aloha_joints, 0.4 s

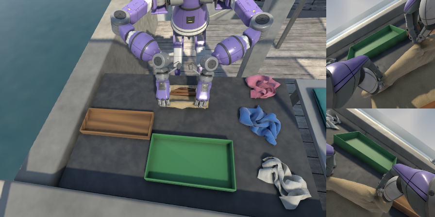R joints 123 35 -109 91 58 -55 75, 632 -125 897, 0 5 -100, 100 -6 -1, 0, tips 16 49 120, 21 55 125, 4 54 124, -12 52 122. L joints 112 27 -99 89 52 -57 75, 607 31 857, -5 -12 -99, -100 6 4, 0, tips 16 -45 121, 22 -58 125, 4 -55 123, -13 -53 122. Torso joints 399. Base. Camera 1129 -38 1647, -52 -12 -85, -7 99 -11
[1.948, 0.479, -1.735, 1.552, 0.913, -0.995, 1.301, 0.00, 0.016, -0.045, 0.121, 0.022, -0.058, 0.125, 0.004, -0.055, 0.123, -0.013, -0.053, 0.122, 2.152, 0.619, -1.908, 1.584, 1.009, -0.963, 1.304, 0.00, 0.016, 0.049, 0.120, 0.021, 0.055, 0.125, 0.004, 0.054, 0.124, -0.012, 0.052, 0.122, 0.399, 0.000, 0.000, 0.000]

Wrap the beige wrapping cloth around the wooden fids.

[1.907, 0.439, -1.740, 1.452, 0.910, -0.947, 1.270, 0.00, 0.018, -0.057, 0.116, 0.020, -0.045, 0.120, 0.004, -0.053, 0.122, -0.013, -0.053, 0.122, 2.089, 0.575, -1.921, 1.472, 0.985, -0.884, 1.279, 0.00, 0.017, 0.058, 0.116, 0.020, 0.045, 0.121, 0.005, 0.050, 0.122, -0.012, 0.052, 0.122, 0.400, 0.000, 0.000, 0.000]
